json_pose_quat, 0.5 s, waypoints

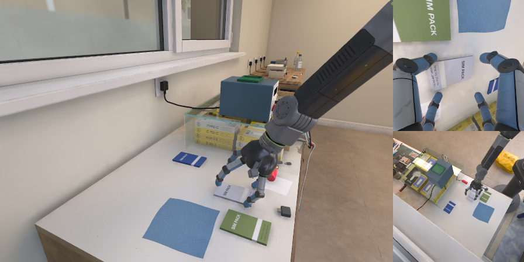R 554 91 41, 32 32 -89, 95 -5 32, 112, tips 0 -64 147, 64 0 146, 0 64 146, -64 0 146. Camera 87 384 424, 87 -31 -38, -33 -94 1
{"arm": {"position": [0.554, 0.091, 0.041], "rotation": [0.001, -0.687, -0.687, -0.234], "gripper": 0.112, "thumb": [0.000, -0.064, 0.147], "index": [0.064, 0.000, 0.146], "middle": [0.000, 0.064, 0.146], "ring": [-0.064, 0.000, 0.146]}}

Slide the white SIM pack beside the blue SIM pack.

{"arm": {"position": [0.551, 0.089, 0.029], "rotation": [0.002, -0.686, -0.688, -0.235], "gripper": 0.097, "thumb": [0.000, -0.058, 0.147], "index": [0.055, 0.000, 0.146], "middle": [0.000, 0.055, 0.146], "ring": [-0.056, 0.000, 0.146]}}
